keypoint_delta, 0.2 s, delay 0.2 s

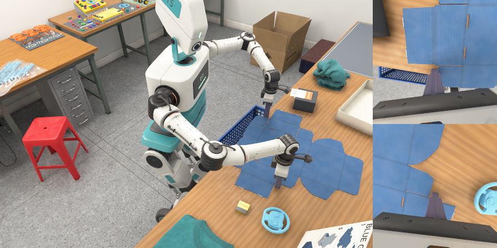R 341 1046 729, 0 100 -1, -40 -1 -92, 0. L 392 1046 1203, 1 100 0, -39 1 -92, 0. Base. Camera 1058, -4 67 74, 100 6 0

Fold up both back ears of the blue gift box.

R497501513497500503498500503 L443502511495500495498500503 B500500500
